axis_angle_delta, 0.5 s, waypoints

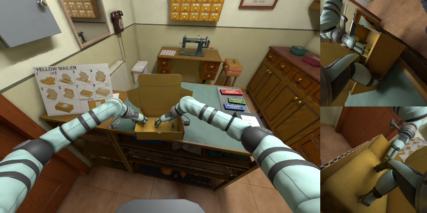R 512 -29 13, 1 3 -100, 4 100 3, 81, tips 13 -7 102, 18 89 104, 3 90 105. L 532 117 28, 33 3 -94, -1 100 3, 20, tips 13 -27 104, 18 -60 105, 3 -59 105. Base. Head 0 40. Camera 113 -1 567, 72 0 -70, 0 -100 0

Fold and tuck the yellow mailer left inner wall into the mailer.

right position: 0.0 -0.2 -1.0; rotation: -0.93 0.34 0.11 1.8; gripper: 6.9; thumb: 0.1 0.1 0.0; index: 0.0 0.0 0.0; middle: 0.2 -1.0 0.1
left position: 0.0 0.4 -0.9; rotation: -0.97 0.25 0.03 5.6; gripper: 0.0; thumb: 0.4 -2.9 -1.5; index: 0.0 2.2 -0.8; middle: 0.1 1.3 -0.5
base: 0.0 0.0 0.0
head: 0.1 -0.1
